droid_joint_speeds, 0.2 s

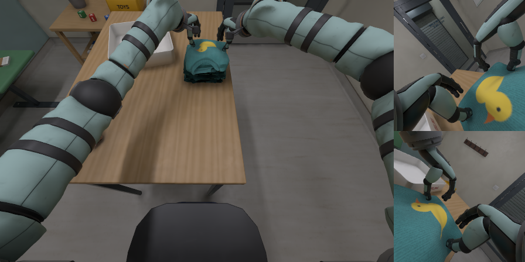R joints 95 46 -75 69 80 -44 50, 743 -94 904, 19 20 -96, 93 29 25, 34, tips 13 17 104, 18 64 105, 4 63 105. L joints 86 16 -26 47 55 -65 33, 768 7 904, 19 -21 -96, -92 31 -24, 34, tips 13 -17 104, 18 -64 105, 4 -63 105. Torso joints 151. Base. Head 0 48. Camera 197 0 1241, 46 0 -89, 0 -100 0

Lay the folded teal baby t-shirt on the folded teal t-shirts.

[0.00, 0.00, 0.00, -0.01, 0.01, 0.00, -0.01, 0.69, 0.000, 0.022, -0.001, 0.000, -0.020, 0.000, 0.000, -0.019, 0.000, 0.00, 0.00, 0.00, -0.01, 0.00, 0.01, -0.01, 0.67, -0.001, -0.029, -0.002, 0.000, 0.016, 0.000, 0.000, 0.015, 0.000, 0.000, 0.000, 0.000, 0.00, 0.00, 0.00]
